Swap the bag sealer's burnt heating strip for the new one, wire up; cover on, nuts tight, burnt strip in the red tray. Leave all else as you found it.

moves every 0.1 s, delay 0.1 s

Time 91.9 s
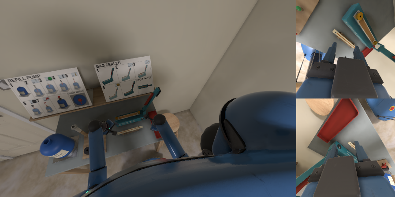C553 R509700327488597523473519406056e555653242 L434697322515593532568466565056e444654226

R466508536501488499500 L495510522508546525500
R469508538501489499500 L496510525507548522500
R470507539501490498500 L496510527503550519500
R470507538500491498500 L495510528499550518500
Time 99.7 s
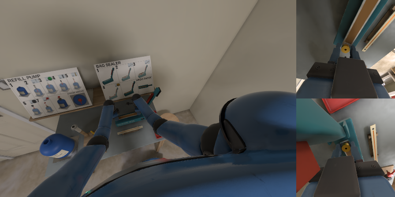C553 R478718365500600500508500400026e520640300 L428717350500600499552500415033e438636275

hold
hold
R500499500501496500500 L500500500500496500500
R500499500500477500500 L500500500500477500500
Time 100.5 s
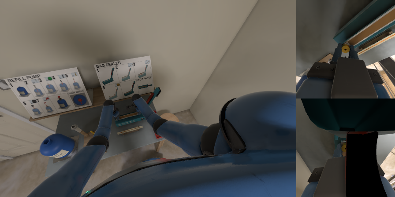C553 R478718365500600500559500419026e520640300 L428717350500600499589500455026e438636275

R500499500500447500500 L500500501500447500500
R500499500500447500500 L500500501500447500500
R500499500500446500500 L500500501500447500500
R500499500500446500500 L500500501500447500500
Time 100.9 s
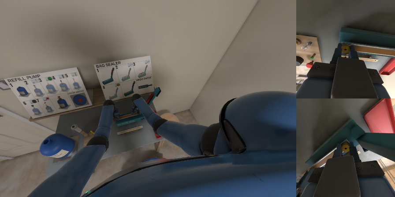C553 R478718365500600500599500487026e520640300 L428717350500600500594500534026e438636275

R500499500500447500500 L499500501500447500500
R500499500500447500500 L499500501500446500500
R500499500500447500500 L499500501500446500500
R500499500500447500500 L499500500500447500500
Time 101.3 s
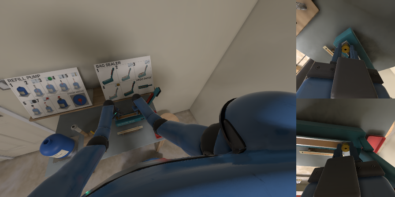C553 R478718365500600500577500564026e520640300 L428717350501600500539500592026e438636274

R500499500500451500514 L499500500500451501515
R500499500500469500507 L499500500500469501507
hold
hold
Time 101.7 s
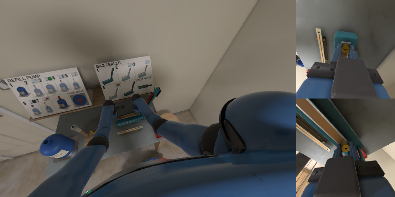C553 R478718365500600500520500598026e520640300 L428717350500600500473500596027e438637274

R500499500500500500500
R500500500
R500500500500504500500 L501500500500504500500
R500500500500523500500 L501500500500523500500
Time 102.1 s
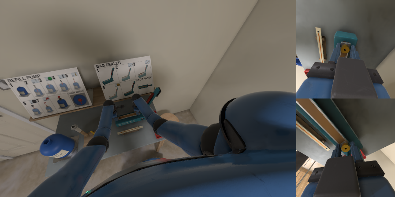C553 R478718365500600500520500598033e520640300 L428717350500600500473500596033e438637274

R500500500500543500500 L500499500500543500500
R500500499500551500500 L500499499500551500500
R500500499500553500500 L500500499500553500500
R500500500500553500500 L500500500500553500500
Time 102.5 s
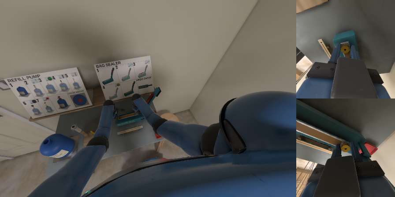C553 R478718365500600500567500574033e520640300 L428717350500600500526500596033e438637274

R500499500500553500500 L500499500500553500500
R500499500500554500500 L500500500500553500500
R500500500500554500500 L500500500500553500500
R500500500500553500500 L500499500500553500500
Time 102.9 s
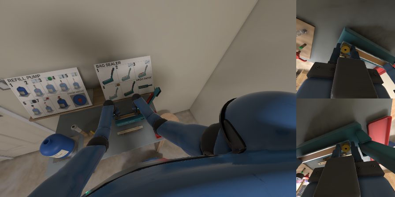C553 R478718365500600500600500501033e520640300 L428717350500600500588500547033e438637274

R500499500500553500500 L500499499500554500500
R500499499500553500500 L500500499500553500500
R500500499500553500500 L500500500500553500500
R500500500501553500500 L500500500500553501500
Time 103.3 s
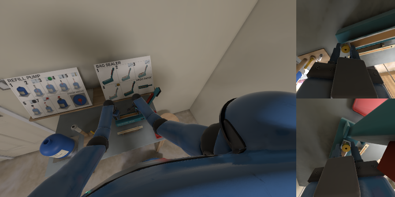C553 R478717365500600500569500427033e520640300 L428717350501600500594499467033e438637274

R500500500501549500500 L500500500500549501500
R501500500500530501500 L500499500500530500500
R500499500500510500500 L500499500500510500500
L500500500500502500500
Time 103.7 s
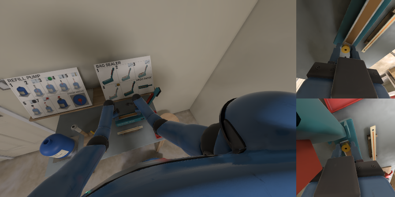C553 R478718365499600500508500400033e520640300 L427717350500600500553500415033e438636275

R500500500500500500483 L500500500500500500483
hold
hold
hold
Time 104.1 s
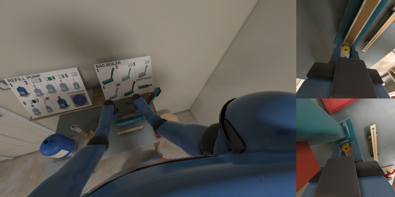C553 R478718365500600500508500400028e520640300 L428717350500600499552499415026e438636275

R500499500500496500500 L500499500500496500500
R500499500500477500500 L500499500500477500500
R500499500500457500500 L500499500500457500500
R500499500500448500500 L500499500500449500500
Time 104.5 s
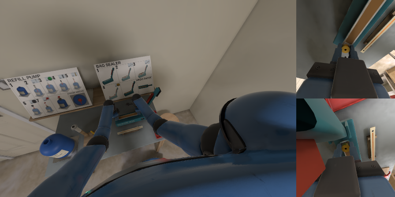C553 R478718365500600500523500403026e520640299 L428717350500600499565499424025e438636274

R500499500500447500500 L500499500500447500500
R500499500500447500500 L500499500500447500500
R500499500500447500500 L500499500500447500500
R500499500500447500500 L500499500500446500500
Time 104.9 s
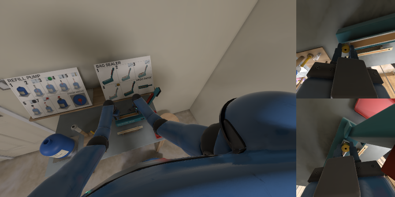C553 R478718365500600500586500449026e520640300 L428717350500600500600500494025e438636274

R500499500500447500500 L500499501500446500500
R500499500500447500500 L500499501500447500500
R500499500500446500500 L500499500500447500500
R500499500500446500500 L499499500500447500500
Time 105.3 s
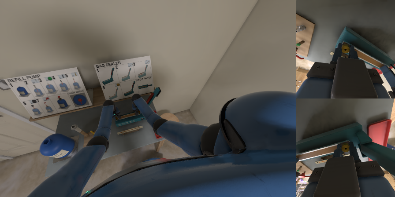C553 R478718365500600500596500528026e520640300 L428717350501600500572500569025e438637274

R500499500500447500500 L499499500500447500500
R500499500500447500500 L499499500500447500500
R500499500500451500515 L499499500500451500515
R500499500500470500508 L499499500500470500508
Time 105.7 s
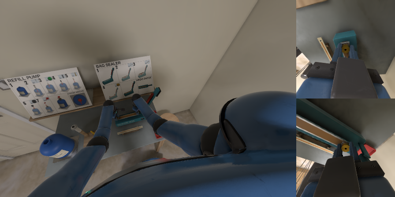C553 R478718365500600500545500589026e520640300 L428717350500600500499500600025e438637274

R500499500500489500500 L499499500500489500500
hold
hold
hold
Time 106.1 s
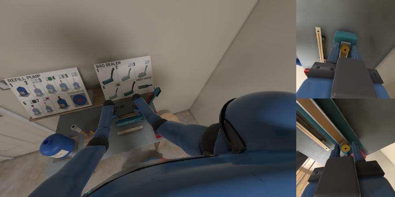C553 R478717365500600500518500598040e520640300 L427717351500600501472499596040e438637274

hold
hold
hold
R500500500500523500500 L501500500500523500500
R500500500500546500500 L501500500500546500500
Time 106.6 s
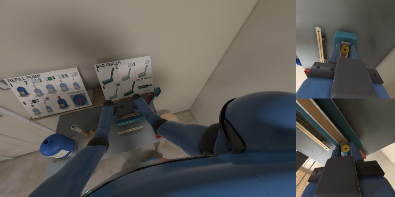C553 R478717365500600500524500597034e520640300 L427717350500600501477500597033e438637274

R500500500500553500500 L500500500500553500500
R500500500500553500500 L500500499500553500500
R500499500500553500500 L500500499500553500500
R500499500500553500500 L500500499500553500500
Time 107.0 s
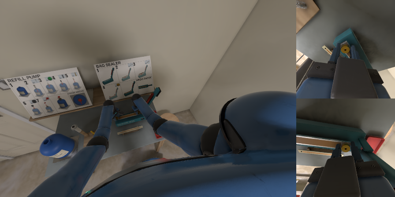C553 R478718365500600500587500550034e520640300 L428717350501600500554499584033e438637274

R500500499500553500500 L500499500500553500500
R500500500500553500500 L500499500500553500500
R500500500500553501500 L500500500500553500500
R500499500500553501500 L500500500500553501500
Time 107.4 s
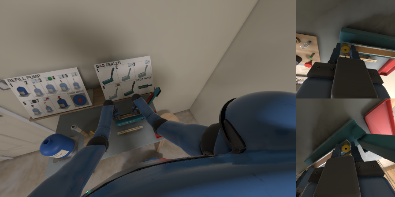C553 R478717366500600500596500471034e520640300 L428717350501600500598499518033e438636274

R501499500500553500500 L500499500500553501500
R501500500500553500500 L501499500500553500500
R500500500500553500500 L500500500500553500500
R500500500500550500500 L500500499500550500500
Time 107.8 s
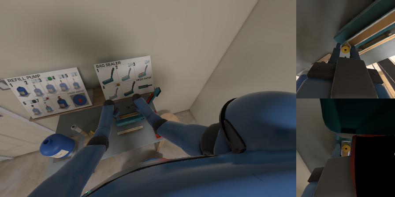C553 R478718366499600500544500410034e520640300 L428717350500600500580500440033e438636275

R500499500500531500500 L500500499500531500500
L500500500
R500500499500501500500 L500500500500501500500
R500500499500500500483 L500499500500500500483
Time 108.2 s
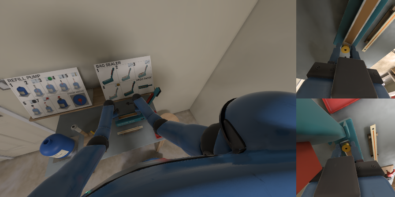C553 R478717365500600500508500400034e520640300 L428717350500600499552500415033e438636275

hold
hold
hold
hold
hold
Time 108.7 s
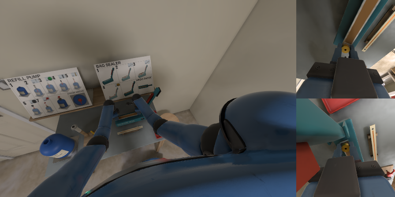C553 R478717365500600500508500400026e520640300 L428717350500600499552499415026e438636275

R500500501500496500500 L500500500500496500500
R500500501500477500500 L500500500500477500500
R500500501500457500500 L500500500500457500500
R500500501500449500500 L500500500500449500500
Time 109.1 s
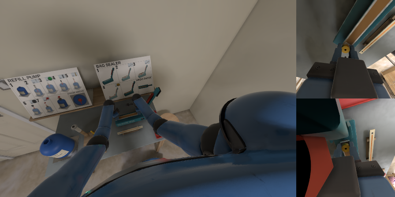C553 R478717366500600500532500405026e520640300 L428717351500600499572500430026e438636275

R500500500500447500500 L500500500500447500500
R500500500500446500500 L500500500500446500500
R500500500500446500500 L500500500500447500500
R500500500500447500500 L500500500500447500500
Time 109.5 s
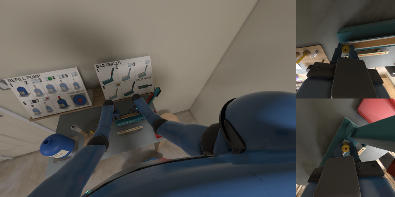C553 R478717365500600500591500458026e520640300 L428717350500600500600500504026e438636275

R500500500500447500500 L500500500500447500500
R500500500500447500500 L500500500500447500500
R500500500500447500500 L500500500500447500500
R500500500500447500500 L500500500500446500500
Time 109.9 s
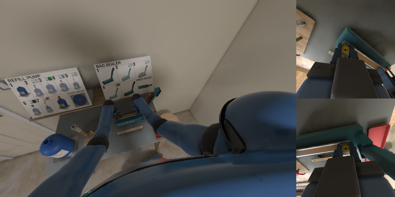C553 R478717365500600500593500538026e520640300 L428717350500600500565500576026e438636274

R500500500500447500500 L500500500500446500500
R500500500500447500500 L500500500500447500500
R500500500500450500515 L500500500500451500515
R500500500500469500507 L500500500500470500507
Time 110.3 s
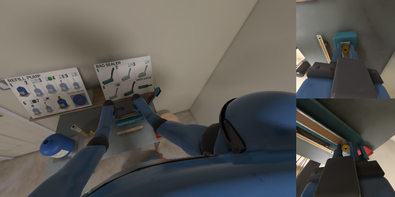C553 R478717365500600500536500593026e520640300 L428717351500600500490500599026e438637274

L500500500500490500500
hold
R500499500500500500500 L500499500500500500500
hold
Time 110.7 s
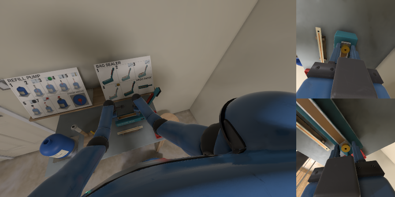C553 R478717365500600500519500598034e520640300 L428717350500600500472500596033e438637274

R500499500500504500500 L500499500500504500500
R500500500500523500500 L500500500500523500500
R500500500500543500500 L500500500500543500500
R500500500500551500500 L500500500500551500500
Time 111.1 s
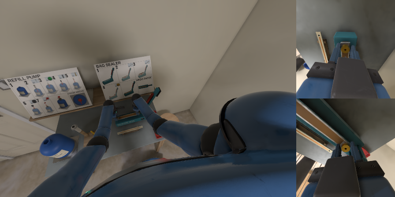C553 R478717365500600500542500591033e520640300 L428717351500600500496500600033e438637274

R500500500500553500500 L500500499500553500500
R500499500500553500500 L501500499500553500500
R500499500500553500500 L501499500500553500500
R500500500500553501500 L500499500500553500500
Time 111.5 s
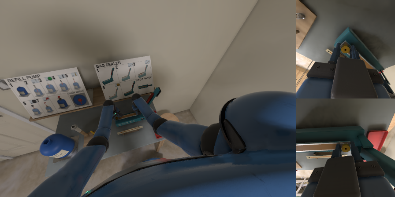C553 R478717366500600500595500531033e520640300 L428717350500600500570500571033e438637274

R500500500500553501500 L500500499500553500500
R501500499500553500500 L500500499500553500500
R501500499500553500500 L500500500500553500500
R500500500500553500500 L500499500500554500500
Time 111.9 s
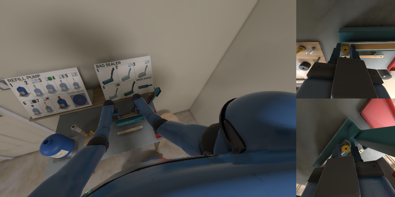C553 R478717365499600500588500452033e520640300 L428717350501600500600499497033e438637274

R500499500500554500500 L500499500500554500500
R500499500500554500500 L500500500500553500500
R500500500500549500500 L500500500500549500500
R500500500500530500500 L500499500500530500500
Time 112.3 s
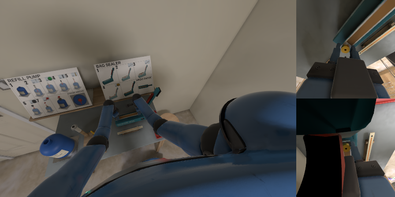C553 R478717366499600500517500401033e520640300 L428717350500600499560499420033e438636275

R500500500500510500500 L500499500500510500500
hold
R500499499500500500483 L500500500501500500483
hold
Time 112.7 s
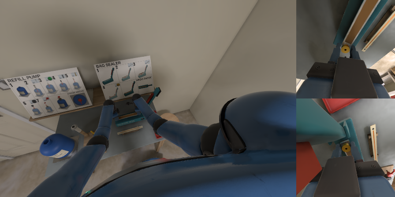C553 R478717366500600500508500400033e520640300 L428717350500600499552499415033e438636275

hold
R500500500
hold
hold
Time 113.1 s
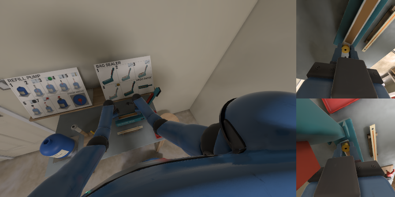C553 R478717365500600500508500400026e520640300 L428717351500600500552500415026e438636274

R500500501500496500500 L500500500500496501500
R500500501500477500500 L500500500499477500500
R500500501500457500500 L500500500500457500500
R500500501500449500500 L500500500500449500500
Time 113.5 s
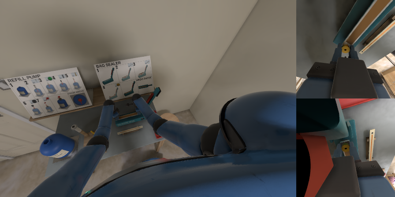C553 R478717366500600500541500409026e520640300 L428717351500600500578500438026e438636275

R500500501500447500500 L500500500500447500500
R500500501500446500500 L500500500500447500500
R500500501500446500500 L500500500500447500500
R500500501500446500500 L500500500500447500500
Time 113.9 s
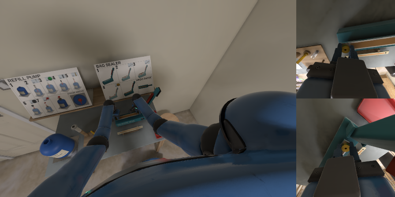C553 R478717365500600500591500458026e520640300 L428717351500600500600500504026e438636275

R500500501500447500500 L500500500500447500500
R500500501500447500500 L500500500500447500500
R500500501500446500500 L500500500500446500500
R500500500500446500500 L500500500500446500500
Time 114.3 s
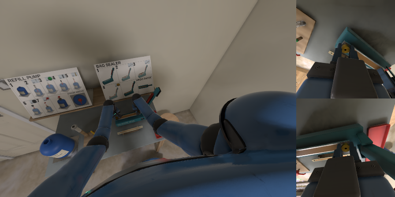C553 R478717365500600500593500537026e520640300 L428717351500600500565500576026e438636274

R500500501500446500500 L500500500500447500500
R500500501500447500500 L500500500500447500500
R500500501500451500515 L500500500500451500514
R500500501500469500507 L500500500500470500508
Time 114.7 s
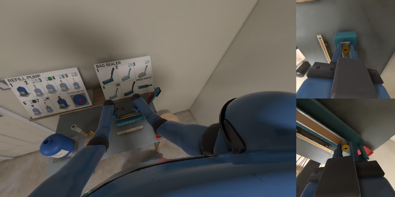C553 R478717366500600500536500593026e520640300 L428717351500600500490500599026e438637274

L500500500500490500500
R500500500
hold
hold
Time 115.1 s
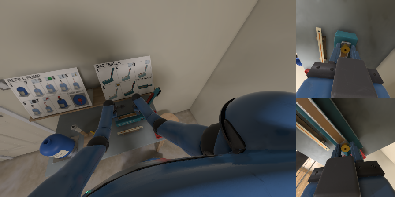C553 R478717365500600500519500598033e520640300 L428717350500600500472500596034e438637274

hold
hold
hold
R500500500500522500500 L500500500500522500500
R500500500500545500500 L500500500500545500500
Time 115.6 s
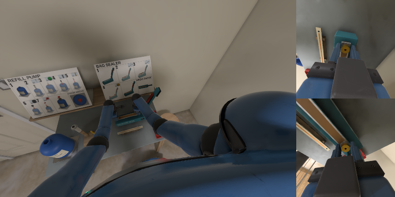C553 R478717366500600500519500598033e520640300 L428717350500600500473500596034e438637274

R500499500500553500500 L500499500500553500500
R500499499500553500500 L500499500500553500500
R500500499500553500500 L501500499500553500500
R500500500500553500500 L501500499500553500500
